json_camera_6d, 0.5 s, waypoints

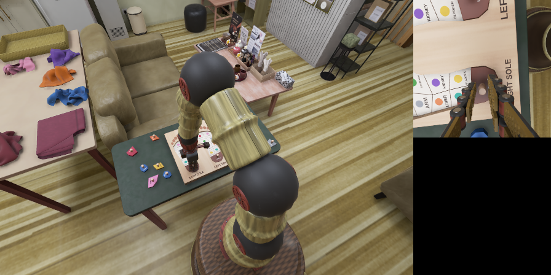R -76 147 1002, 0 56 83, 34 78 -53, 21. Base. Camera 967, 0 -56 -83
{"arm": {"position": [-0.076, 0.147, 1.002], "rotation": [0.942, -0.278, 0.189, 0.336, 0.779, -0.529], "gripper": 0.021}, "base": [0.000, 0.000, 0.000]}

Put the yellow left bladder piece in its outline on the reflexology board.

{"arm": {"position": [-0.079, 0.132, 0.981], "rotation": [0.942, -0.278, 0.190, 0.337, 0.780, -0.528], "gripper": 0.021}, "base": [0.000, 0.000, 0.000]}
